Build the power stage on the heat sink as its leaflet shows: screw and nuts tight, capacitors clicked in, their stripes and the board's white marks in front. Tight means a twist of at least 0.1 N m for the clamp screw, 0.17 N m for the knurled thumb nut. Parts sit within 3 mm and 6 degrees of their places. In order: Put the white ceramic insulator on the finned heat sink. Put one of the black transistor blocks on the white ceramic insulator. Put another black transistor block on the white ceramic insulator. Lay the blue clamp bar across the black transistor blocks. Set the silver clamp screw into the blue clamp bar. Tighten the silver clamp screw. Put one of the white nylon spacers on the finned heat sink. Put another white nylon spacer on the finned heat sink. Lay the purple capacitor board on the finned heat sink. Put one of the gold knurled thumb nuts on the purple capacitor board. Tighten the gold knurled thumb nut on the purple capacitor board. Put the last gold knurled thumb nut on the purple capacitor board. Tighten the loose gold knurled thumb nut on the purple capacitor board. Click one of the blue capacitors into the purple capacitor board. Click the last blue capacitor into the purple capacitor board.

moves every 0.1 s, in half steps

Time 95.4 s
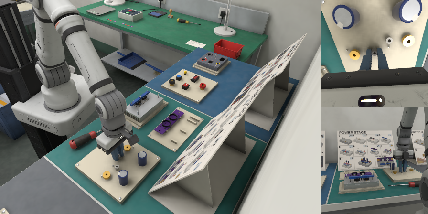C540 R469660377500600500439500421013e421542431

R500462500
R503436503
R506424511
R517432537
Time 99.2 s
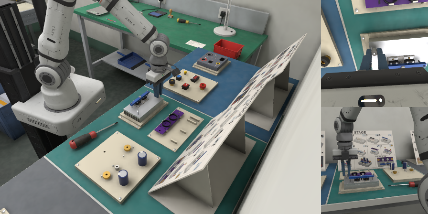C540 R503652455500600500439500421013e429538461

R500512500
R500510500
R500506500
hold
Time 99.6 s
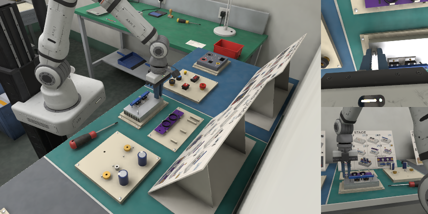C540 R503654455500600500439500421013e429539461

hold
R500500500
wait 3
R500500500500500500510
R500500500500500500509
hold
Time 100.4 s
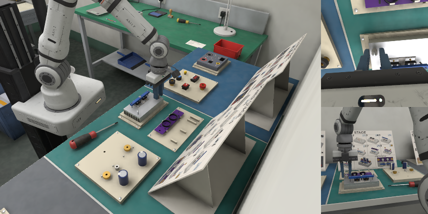C540 R503654455500600500439500421022e429539461

hold
R500496500
R500478500
R497460494
R489452472
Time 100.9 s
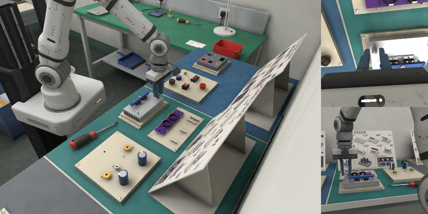C540 R503651455500600500439500421022e427538461

R477458444500500500504
R464476408
R456490386
R451500373
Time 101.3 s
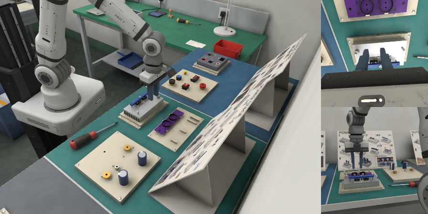C540 R496644438500600500439501421026e421536457

R451500370
R448500370
R448500370
R450500372
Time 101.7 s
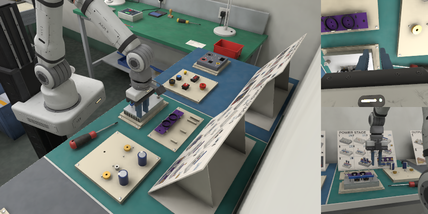C540 R487644412500600501439501421026e418536450

R450500372
R448500370
R450502369
R451502373
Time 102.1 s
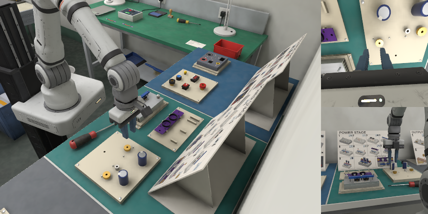C540 R477644387500600501439501421026e418538440

R456508383
R464524408
R476540436
R489546469
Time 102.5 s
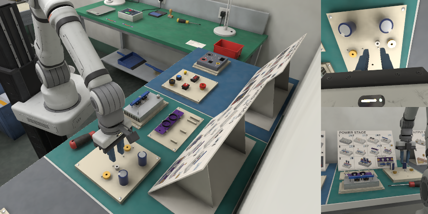C540 R470649368500600500439500421026e420542429

R497540489
R500526500
hold
R500502500
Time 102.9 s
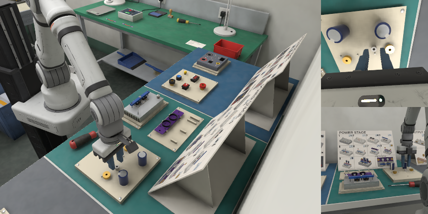C540 R469654366500600500439500421026e421544426

hold
hold
hold
hold
R501508501
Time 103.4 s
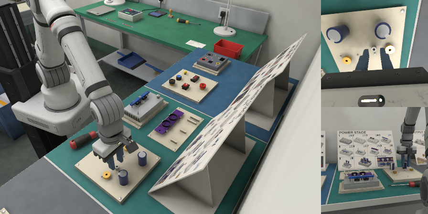C540 R469654366500600500439500421026e421544426

R501518501
R501526501
R500524500
R499514501
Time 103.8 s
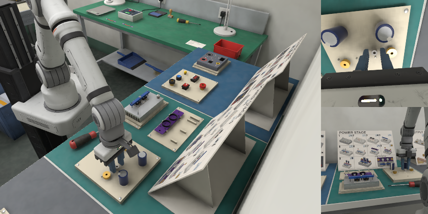C540 R470659366500600500439500421026e423545425

R499506501
hold
hold
R500500500500500500483
hold
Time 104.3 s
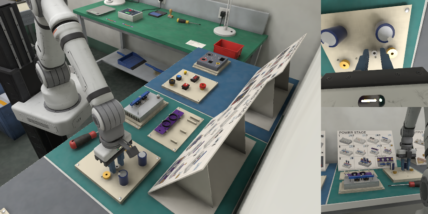C540 R469659366500600500439500421026e423546424

hold
hold
hold
hold
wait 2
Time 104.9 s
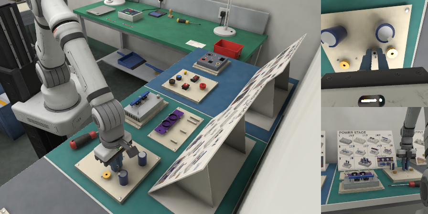C540 R469659366500600500439500421013e423546424

R500482500
R500460500
R501434504
R504422516
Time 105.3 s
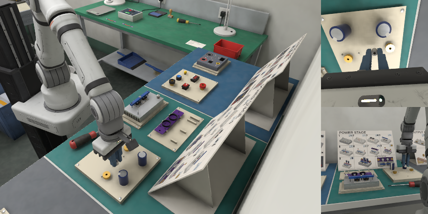C540 R470650367500600500439500421013e421544427

R510432544
R517456576
R523480605
R526494621
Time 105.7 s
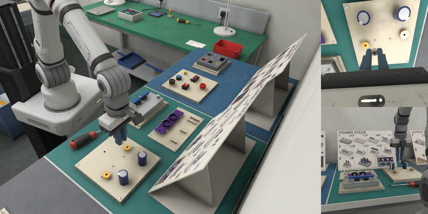C540 R473642383500600499439499421013e417538438

R528498629
R528500631
R528500629
R527500626
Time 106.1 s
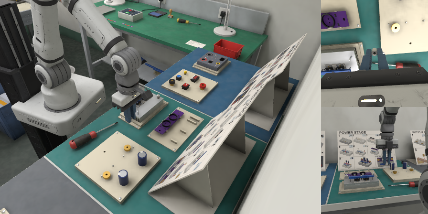C540 R478642409500600499439499421013e413535450

R525500614
R522504597
R513512566
R509518540
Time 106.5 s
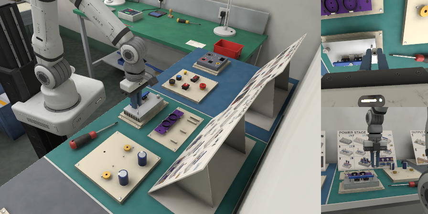C540 R482643425500600499439499421013e411534457

R504514516
R503506506
hold
R500500500
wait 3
R500502500
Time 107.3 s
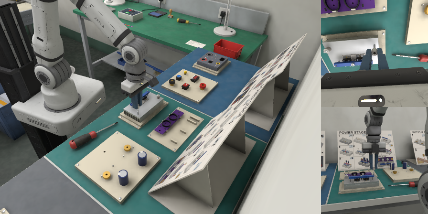C540 R482645427500600500439500421013e412534457

R500506500
R500510500
R500510500
R500512500
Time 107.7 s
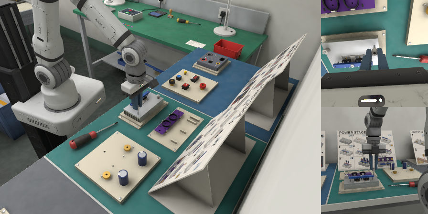C540 R482647427500600500439500421013e413534456

R500512500
R500512500
R500510500
R500512500
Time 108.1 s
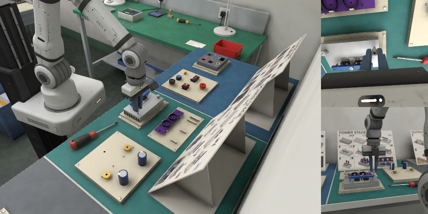C540 R482649427500600500439500421013e414534456

R500512500
R500512500
R500510500
R500512500
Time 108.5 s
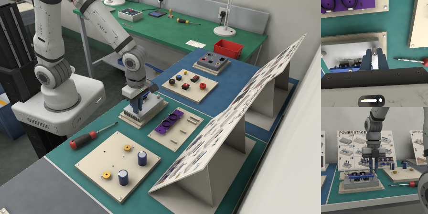C540 R482651427500600500439500421013e416535455

R500512500
R499512499
R499508499
R500504500
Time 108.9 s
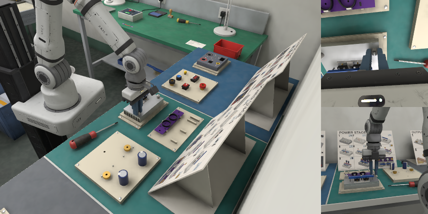C540 R482654427500600500439500421013e417535454

hold
hold
R500500500
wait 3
R500500500500500500510
R500500500500500500509
hold
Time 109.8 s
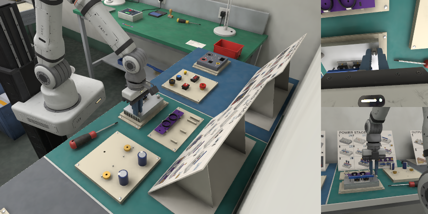C540 R482654427500600500439500421018e417535454

hold
R500494500
R500478500
R506464500500494500500
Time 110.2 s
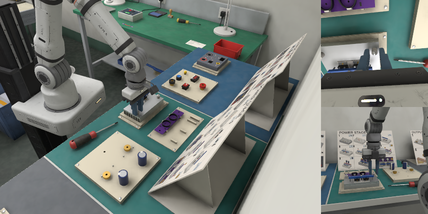C540 R482652427500600500439500421022e416535455

R520456497500478500500
R538462496500458500530
R558476493500434500500
R564490493500418500500
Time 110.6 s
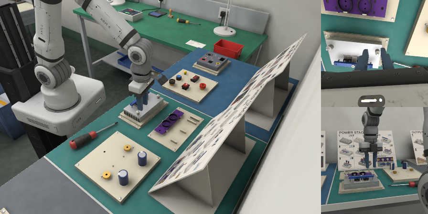C540 R487645427500600500456500410028e417535455

R565498491500412500500
R561500493500412500500
R559500494500410500500
R561502493501410499500
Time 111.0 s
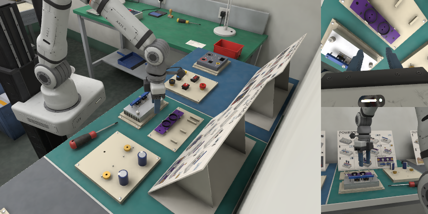C540 R502644425500600500523500403052e427539452

R564506493501410499500
R559518494501416499500
R545536497500430500500
R528548497499450499500
